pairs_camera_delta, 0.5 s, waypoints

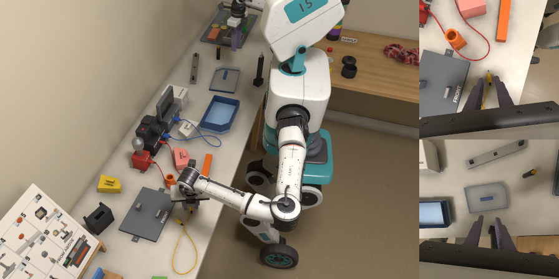R 130 -462 1733, 0 69 72, 49 -63 60, 32. L -69 247 1298, -3 48 88, 100 -6 6, 30. Base. Camera 1928, 0 -69 -72

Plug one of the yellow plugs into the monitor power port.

R: position x=+1 y=+0 z=-1 rotation rx=-0.1 ry=-0.7 rz=-0.7 | L: position x=+0 y=+12 z=+22 rotation rx=+0.0 ry=+0.7 rz=+0.1 | base forward=+0 left=+0 turn_left=+0.0
